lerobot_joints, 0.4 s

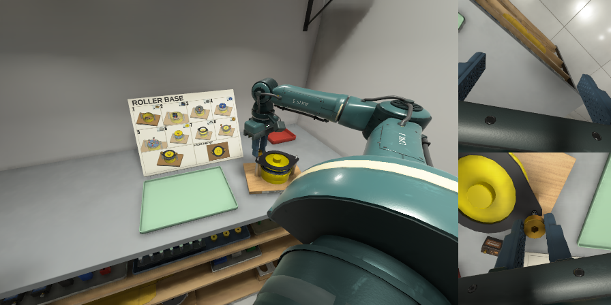R joints 64 91 -61 97 -89 93 -164, 366 -526 133, -1 0 -100, 17 99 0, 24. L joints 104 25 -70 89 -77 115 -111, 443 98 324, 0 0 -100, 0 100 0, 110. Torso joints 350. Base. Head -48 35. Camera 88 -65 495, 55 -61 -57, -74 -67 0
{"right_j1.pos": 63.7, "right_j2.pos": 90.6, "right_j3.pos": -61.1, "right_j4.pos": 96.8, "right_j5.pos": -89.5, "right_j6.pos": 93.0, "right_j7.pos": -164.1, "right_grip.pos": 21, "left_j1.pos": 103.8, "left_j2.pos": 25.2, "left_j3.pos": -70.4, "left_j4.pos": 89.2, "left_j5.pos": -76.6, "left_j6.pos": 115.1, "left_j7.pos": -110.8, "left_grip.pos": 100, "t1.pos": 349.9, "forward.pos": 0.0, "left.pos": 0.0, "turn_left.pos": 0.0, "pan.pos": -47.9, "tilt.pos": 34.9}

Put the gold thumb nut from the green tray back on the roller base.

{"right_j1.pos": 63.4, "right_j2.pos": 91.0, "right_j3.pos": -61.3, "right_j4.pos": 97.2, "right_j5.pos": -89.2, "right_j6.pos": 92.1, "right_j7.pos": -167.5, "right_grip.pos": 0, "left_j1.pos": 103.8, "left_j2.pos": 25.2, "left_j3.pos": -70.4, "left_j4.pos": 89.3, "left_j5.pos": -76.6, "left_j6.pos": 115.1, "left_j7.pos": -110.7, "left_grip.pos": 100, "t1.pos": 350.0, "forward.pos": -0.2, "left.pos": 0.0, "turn_left.pos": 0.0, "pan.pos": -47.9, "tilt.pos": 34.9}
